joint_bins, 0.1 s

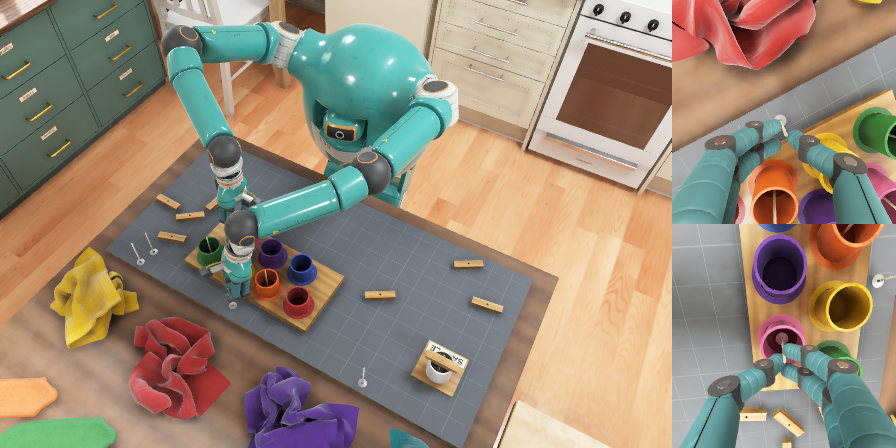R joints 132 49 -107 92 116 -66 61, 523 -68 104, 5 5 -100, 100 0 5, 0, tips 0 -6 145, 12 7 146, -12 3 146. L joints 115 27 -89 39 109 -75 96, 679 24 86, 14 -18 -97, -50 -86 9, 5, tips 0 12 145, 12 -11 147, -12 -10 147. Torso joints 434. Base. Camera 1129 570 1207, -52 -31 -79, -51 86 1

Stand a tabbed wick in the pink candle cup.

128 128 128 127 128 127 128 0 128 127 128 128 129 128 128 129 128 128 128 128 128 128 128 128 0 128 127 128 128 129 128 128 128 128 128 128 128 128
